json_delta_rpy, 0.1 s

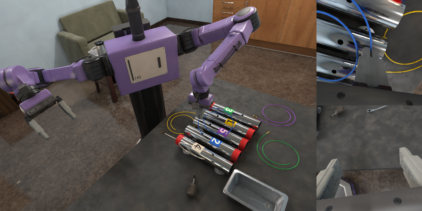R 410 -393 309, 58 40 -71, 57 -82 1, 94. L 391 148 98, 0 0 -100, -80 -61 0, 1. Base. Camera 959 -167 737, -74 17 -65, 33 94 -13

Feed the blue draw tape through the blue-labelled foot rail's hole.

{"left": {"position": {"x": 8.5, "y": -4.4, "z": -3.6}, "rotation": {"roll": 1.3, "pitch": 1.5, "yaw": 3.7}, "grip": 0.00}}
